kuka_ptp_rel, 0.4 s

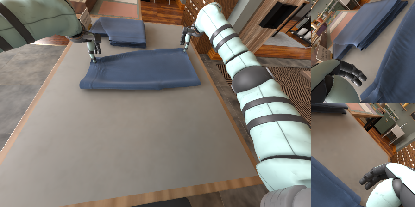R joints 96 54 -39 47 77 -79 42, 818 -364 26, 5 0 -100, 99 -16 5, 53, tips 12 7 104, 18 72 105, 3 72 105. L joints 115 45 -77 69 92 -75 66, 763 85 26, 0 0 -100, -99 16 0, 52, tips 12 -7 104, 18 -72 105, 3 -72 106. Torso joints 51. Base. Head -16 33. Camera 299 -26 326, 49 -23 -84, -25 -96 12

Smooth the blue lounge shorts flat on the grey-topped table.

R: PTP_REL {A1 0.86, A2 -0.35, A3 -0.01, A4 -1.24, A5 -1.62, A6 2.25, A7 -1.29}
R: GRIP(56.0)
L: PTP_REL {A1 0.61, A2 -1.49, A3 0.61, A4 -3.55, A5 1.00, A6 -0.26, A7 -2.32}
L: GRIP(55.8)
